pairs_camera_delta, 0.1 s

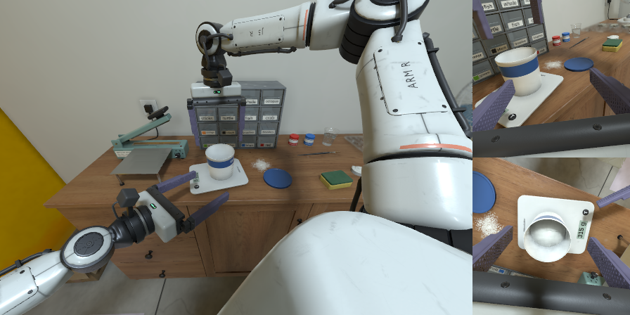R -56 -61 514, -1 80 60, -98 12 -18, 128. L -85 81 456, 63 -29 72, 77 37 -52, 128. Camera 1240, 0 -82 -58

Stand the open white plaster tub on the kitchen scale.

R: position x=+4 y=+1 z=-33 rotation rx=-0.5 ry=+0.3 rz=-0.4 | L: position x=+0 y=+0 z=+0
